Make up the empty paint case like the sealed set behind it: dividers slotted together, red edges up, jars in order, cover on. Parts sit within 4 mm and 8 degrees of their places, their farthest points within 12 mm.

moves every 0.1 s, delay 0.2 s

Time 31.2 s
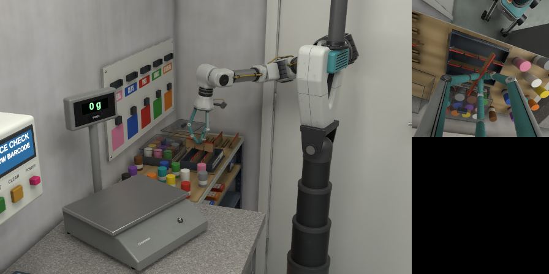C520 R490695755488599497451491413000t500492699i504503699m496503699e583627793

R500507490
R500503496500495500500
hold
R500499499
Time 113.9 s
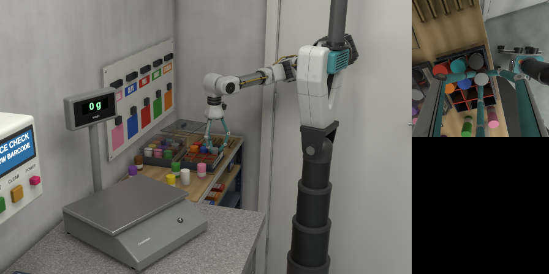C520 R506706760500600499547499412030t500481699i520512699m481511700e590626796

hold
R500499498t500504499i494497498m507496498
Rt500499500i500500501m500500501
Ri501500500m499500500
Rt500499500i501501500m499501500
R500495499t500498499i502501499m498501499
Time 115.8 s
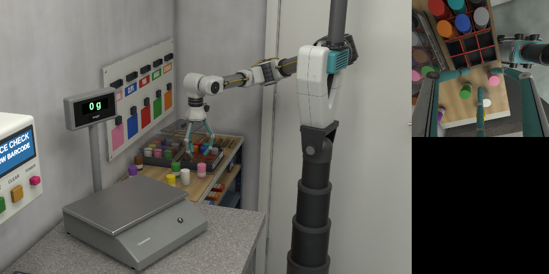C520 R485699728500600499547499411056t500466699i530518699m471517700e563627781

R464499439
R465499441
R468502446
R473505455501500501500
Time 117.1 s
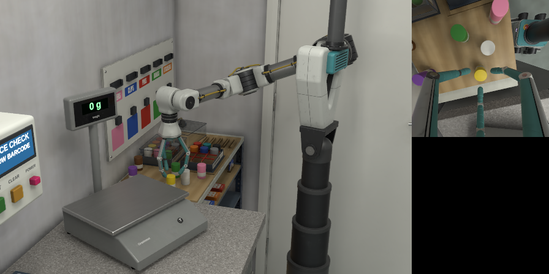C520 R463702692500600500547500412056t500466699i530518699m471517700e538628746

R500517497t500505500
R500515498t500505500i496498500m505497500
Rt500505500i496498500m505497500
R501504499t500505500i496498500m505497500
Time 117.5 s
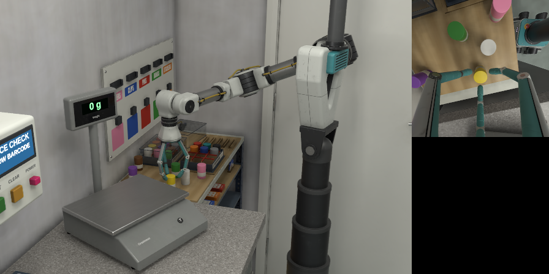C520 R463706692500600500547500412046t500471699i527515699m475514700e538629745

Rt500505500i496498500m505497500
Rt500505500i496498500m505497500
R501495499t500501500i496498500m505497500
R501489499i500499500m502499499
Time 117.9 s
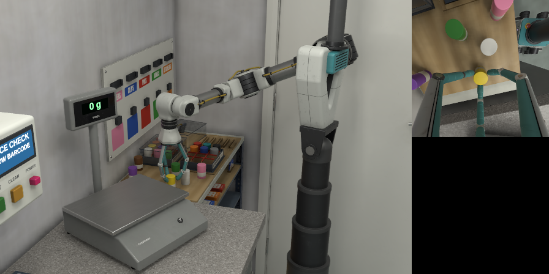C520 R463708692500600500547500412034t500477699i522513699m481511700e538630745

R501478500t500506498i494496498m508495497
R501467502t500512497i487493496m514492495e496484508
R503456508t500515495i482490493m517490493e497478515
R505451517t500514496i482490494
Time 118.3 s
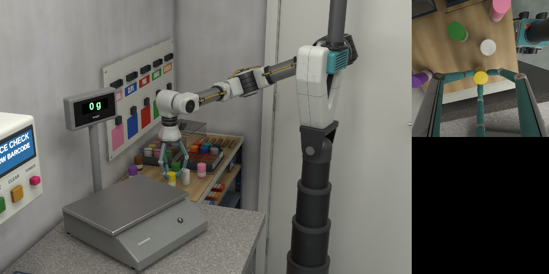C520 R463705692500600500547500412032t500477699i522512700m482510700e538629746

R510459531
R513472544i483489494
R516487554m517490494
R517496559
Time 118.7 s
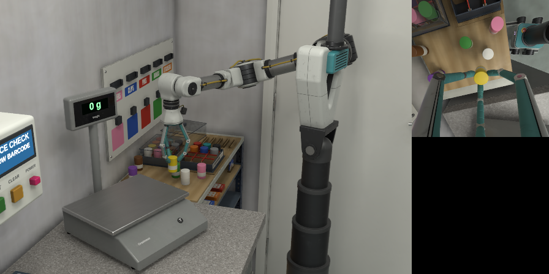C520 R465690699499600500547500412030t500479699i520512699m483510699e538622752

R518502561
R519503562
R518504562
R518503562t500508498i489492496m512493496
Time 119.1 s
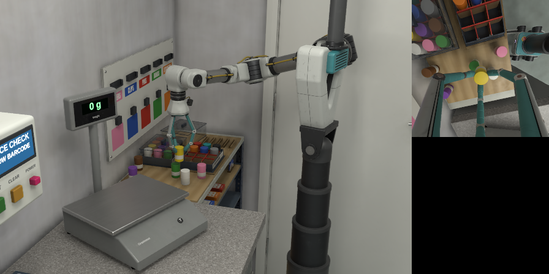C520 R471688719499600500547500412030t500479699i520512699m483510699e547622767

R518504561
R517504559
R515506552i488492496
R512508542
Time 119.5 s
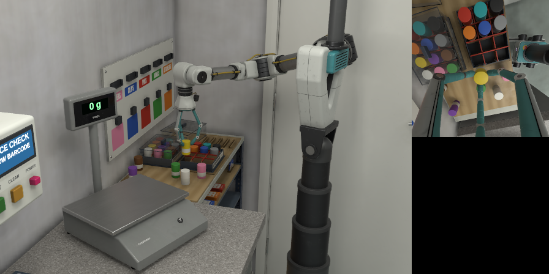C520 R477690740500600500547500412030t500479699i521512699m483510699e558622779

R508509528
R505509516
R502506506
hold
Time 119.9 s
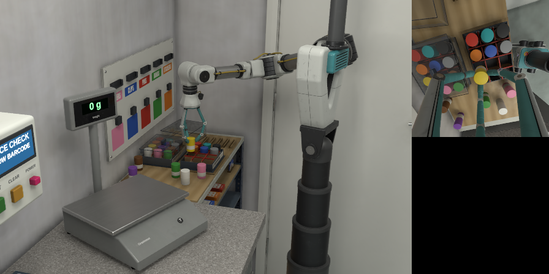C520 R481693754500600500547500412030t500479699i521512699m483510699e567622786

hold
R501499498
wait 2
R500501497
R499505497
R499512496e499503498
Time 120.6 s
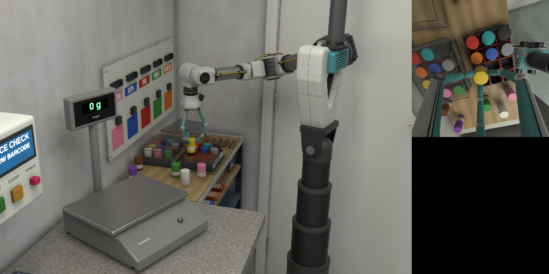C520 R481694755500600500547500412030t500479699i521512699m483510699e568622786

R499519497
R500524498
R500525499
R500520499
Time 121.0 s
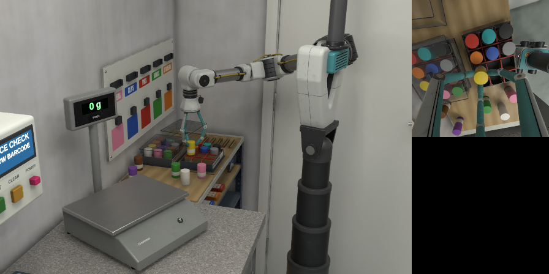C520 R481697755500600500547500412030t500479699i521512699m483510699e567623786

R500514498
R500507498
hold
hold
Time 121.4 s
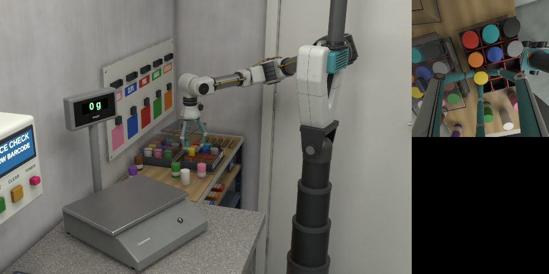C520 R481706755500600500547500412030t500479699i521512699m483510699e568627784

hold
R501499499t500507498i491494497m508495497
Rt500502499i497498499m503498499
R501500499t500499500i501500500m499500500
R500499499t500499500i501501500m499501500
R500494498t500498500i502501500m499501500
R500488498t500498500i502501500m498501500
